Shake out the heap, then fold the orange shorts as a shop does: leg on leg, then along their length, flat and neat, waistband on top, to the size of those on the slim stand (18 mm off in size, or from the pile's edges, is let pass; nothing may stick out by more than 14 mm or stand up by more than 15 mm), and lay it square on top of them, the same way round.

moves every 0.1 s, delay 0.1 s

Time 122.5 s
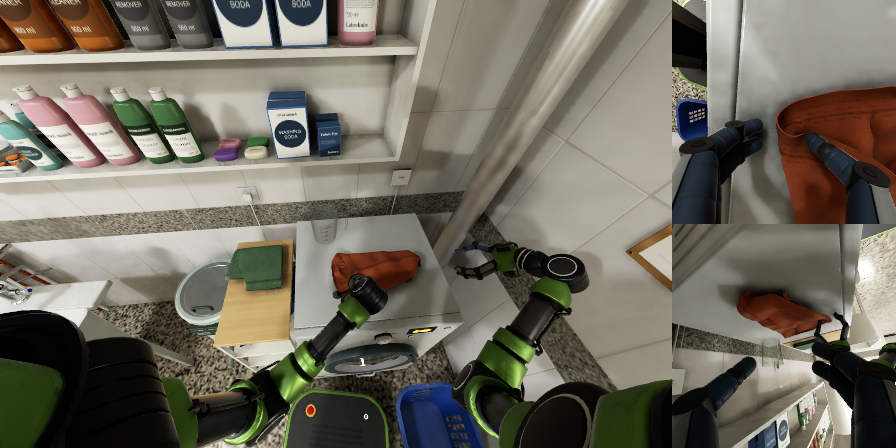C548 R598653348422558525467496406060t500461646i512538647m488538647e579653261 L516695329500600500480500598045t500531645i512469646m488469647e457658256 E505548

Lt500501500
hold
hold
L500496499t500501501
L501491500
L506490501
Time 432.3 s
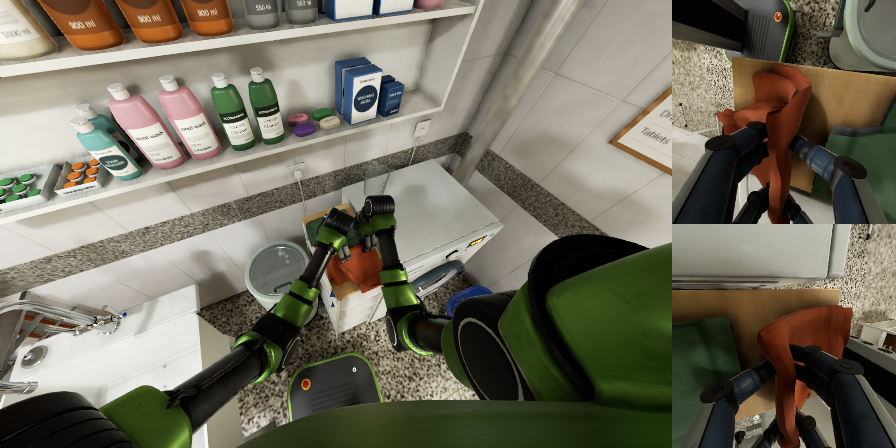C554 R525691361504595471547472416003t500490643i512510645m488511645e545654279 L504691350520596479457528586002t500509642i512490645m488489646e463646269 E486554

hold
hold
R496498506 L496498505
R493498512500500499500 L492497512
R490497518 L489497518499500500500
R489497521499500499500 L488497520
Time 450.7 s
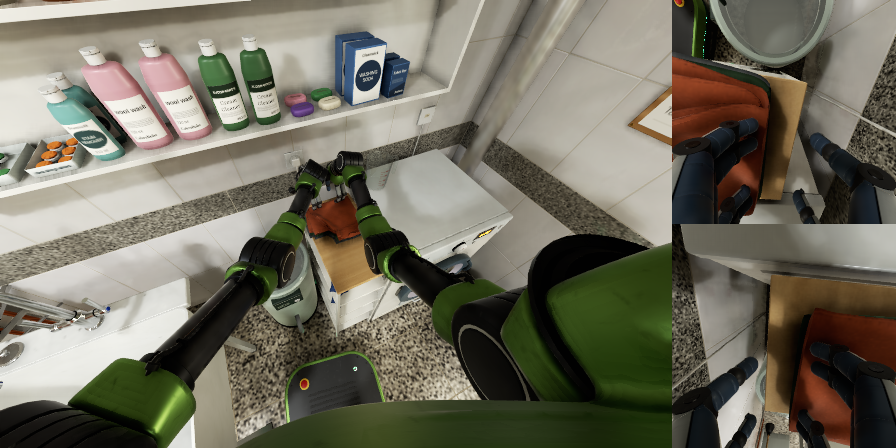C554 R494678419492600502558507419056t500463645i512536646m488536646e532630320 L472678409502600509452493588056t500537645i512464646m488464647e460615305 E486554

R511476491498501502500 L497475486500501497500
R522469484496501503500 L496469473501501494500
R531467477494502505500 L495467460501502492500
R535469473493502505500 L495469454501502491500
R538475472492502506500 L494475452501502491500
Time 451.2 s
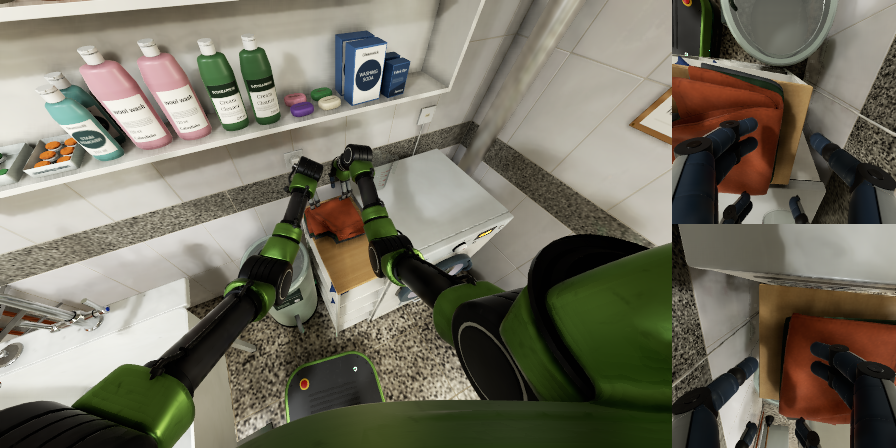C554 R502668414488599498556505418057t500463645i512537646m488536646e536633317 L471668399508599510453495588056t500537645i512463647m488464647e457628294 E486554

R538482473492502506500 L494482453501502491500
R538489474492502506500 L494490454500502490500
R536494475492502505500 L495494456500502491500
R526497480 L496497467500502493500
R515498487496501502500
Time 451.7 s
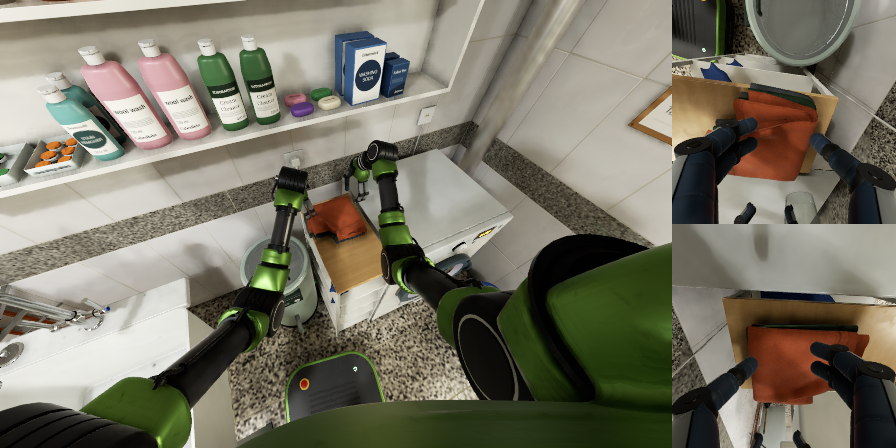C554 R516664404481597489554501416057t500463645i512537646m488536646e544637314 L469663383520597511455499589056t500537645i512463647m488464647e452640281 E486554

L499499491
L499500496
hold
hold
L502502505498494503500
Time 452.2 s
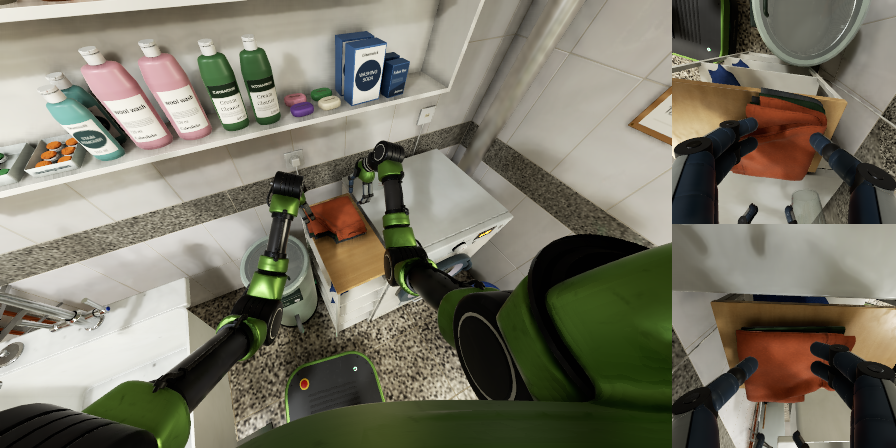C554 R518664403480597487554500416057t500463645i512537646m488536646e545637313 L469664381522597511455500590056t500537645i512463647m488464647e452641280 E486554

L505506511496489505500
L507509518494484508500
L508510520494482509500
L508510521494481510500
L508510520494481510500
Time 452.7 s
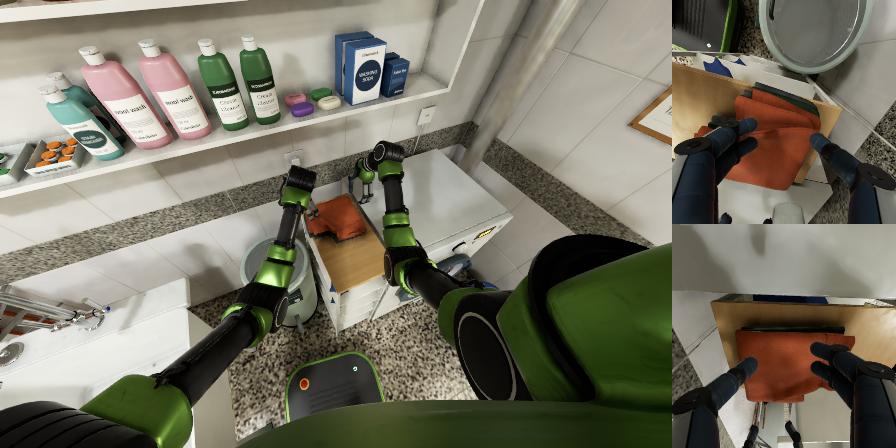C554 R518664403480597487553500416057t500463645i512537646m488536646e545637313 L471667387511599507440502580056t500537645i512463647m488464647e457634288 E486554

L508509520494481510500
L508511519494482509500
L505518513496487507500
L503525507
L500527501
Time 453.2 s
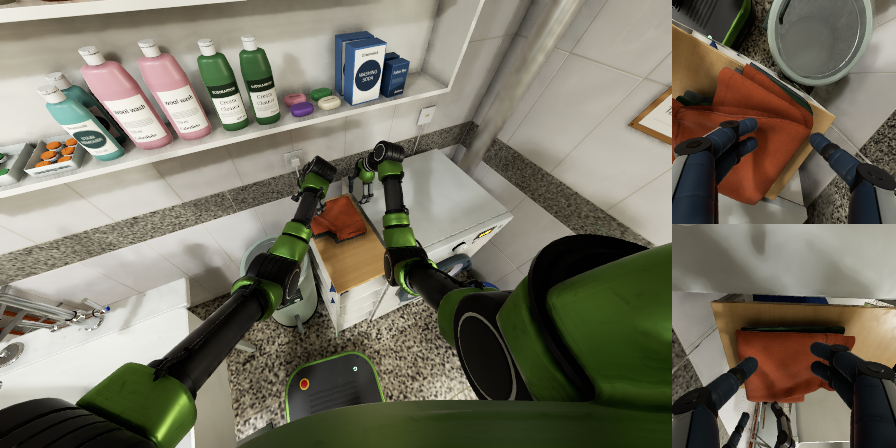C554 R517664403480597487553500416057t500463645i512537646m488536646e544637313 L474673394500600500424500565056t500537645i512463647m488464647e463621299 E486554

L499522499
L499515498
hold
L499493499
L500480497500499500500
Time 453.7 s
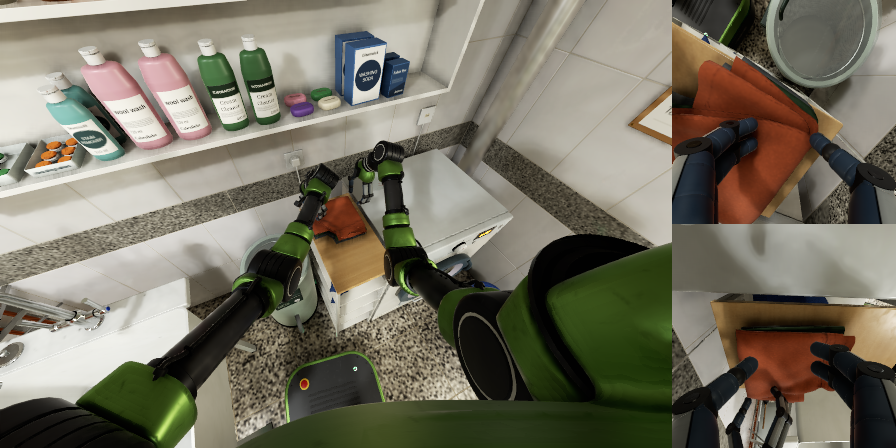C554 R518664403480597487554500416057t500463645i512537646m488536646e545637313 L474679394499600500424499565056t500537645i512463647m488464647e464621299 E486554

L507476490500498500500i500501499
L515480483
L515496483500498500500
L510510487500498500500
L504518493
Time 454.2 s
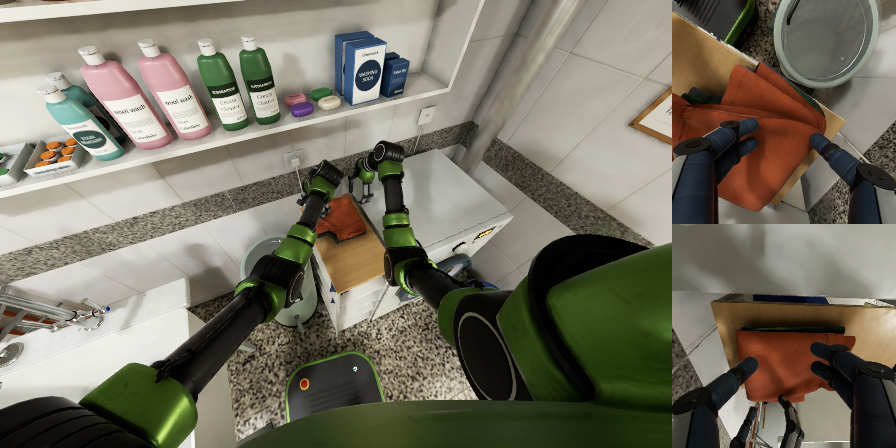C554 R518663403480597487554500416057t500463645i512537646m488536646e545637313 L478674390499600501422499563055t500537645i512465646m488464647e465623296 E486554

L500518497
L499514499
L499507499
L499493499
L501480497500499500500i500499501
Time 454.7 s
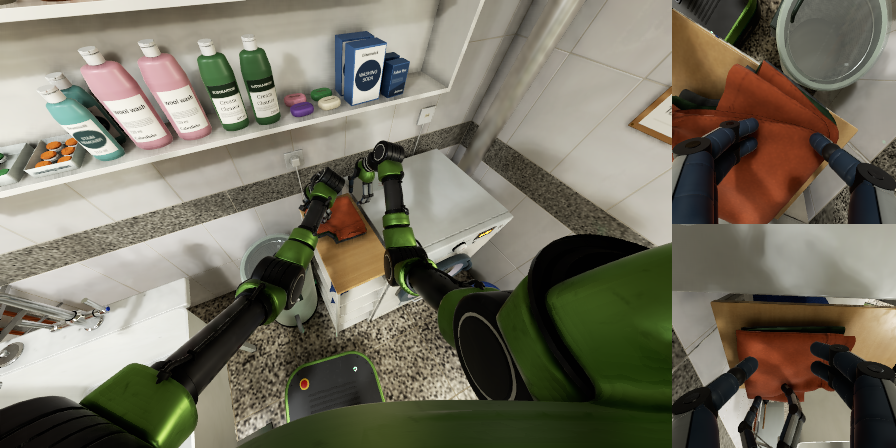C554 R518664403480597487554500416057t500463645i512537646m488536646e545637313 L478679390499600500422499562055t500537645i512465646m488464647e465624296 E486554

L509476490
L516480484500499500500
L516496483500499500500
L511510488
L504518493500499500500
